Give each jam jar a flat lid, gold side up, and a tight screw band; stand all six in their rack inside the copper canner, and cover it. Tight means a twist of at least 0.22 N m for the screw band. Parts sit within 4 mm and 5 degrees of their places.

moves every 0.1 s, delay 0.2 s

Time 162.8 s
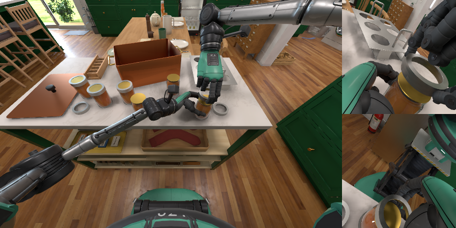C552 R534574327500600500499500400063t515507624i524586625m506585625r490543556l478542551e578511288 L533594326588544483481500402060t515490624i524416625m507414625r490460566l478461560e414586267 E500543

R500512499500503500500e501502500 Lt502465492r500500497l501499497
R500507499500522500500e514507497 Lt503463491i499520497m500519496r500500497l501500497
R500503500500542500500e531511490 L500500500i499520497r500500497l500500498
R500500500500553500500e542514483 Lr500500497l500500498e499499501
R500500499500555500500e546516478
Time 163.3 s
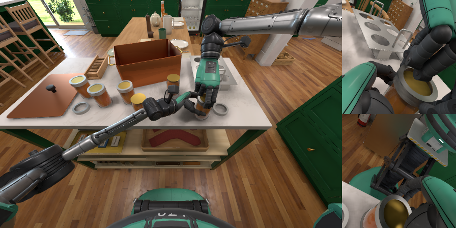C552 R534579327500600500461500408062t515507624i524585625m506584625r490543556l478542551e584514286 L533593326588544483481500402057t515488624i524418625m507416625r490460560l479461555e414585267 E500543

R500500499500555500500 Lt502463491r500499497l500499498
R500500499500555500500
R500500499501555500500t504525497e537497466
R500500499501554500500 Lr500499499l500499498
R500500498501553500500e525489466
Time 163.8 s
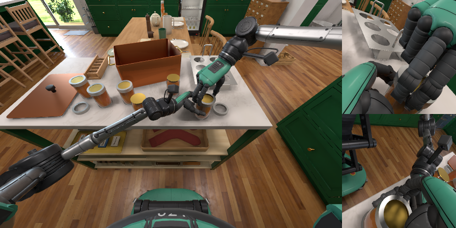C552 R534580327501600500402501482062t514507624i524585625m506584625r490543556l478542551e605519272 L533594326588544483481500402056t515488625i524418625m507416625r490459557l479459552e414586267 E500543

R500501498500552500500
R499500499500546501500e509478476 Lt504463491r499499499
R499500499501540500500
R500501498501536499500e496477490
R499501498500535499500e497486495
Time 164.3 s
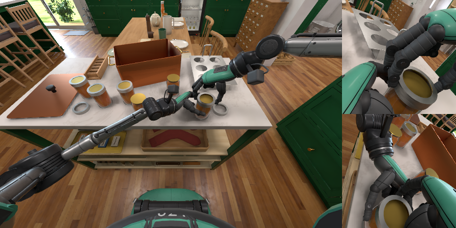C552 R534579327500600500417500555062t514507624i524585625m506584625r490543556l478542551e612509259 L533594326588544483481500402056t515489625i524418625m507416625r490458556l478459551e413585267 E500543

R499501498500535499500e499497500
R499501499500535499500e499506506
R500501499500541499500t506524497i498487499e497514514 L501500500500499500500
R500501499500549498500
R500501499500554498500
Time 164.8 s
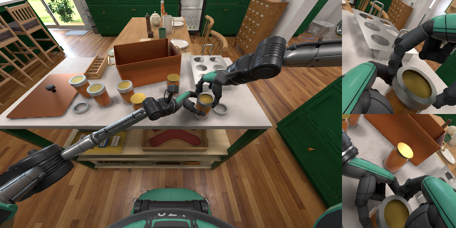C552 R534579327499600500468500595062t514508624i523585625m506585625r490543556l478542551e612509259 L533593326588544483481500402056t515489625i524419625m507416625r490458556l478459551e413585267 E500543

R498501499500555498500
R498501499499555498500
R499501500499554498500e454490534
R499501500499554499500t502523498
R499500500499554499500e455496525
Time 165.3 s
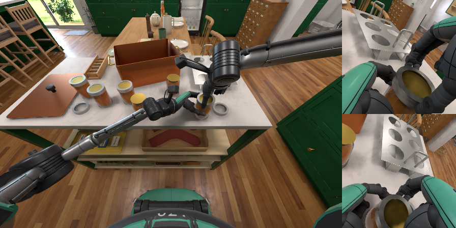C552 R534580327499600500567500574062t516508624i523586625m506585625r490543556l478542551e594504276 L533594326588544483482500402056t515489625i524419625m507416625r490458556l478459551e414586267 E500543

R498500500499540499500
hold
R499500499499504499500
hold
R499500500t503521498i499488500m501490499
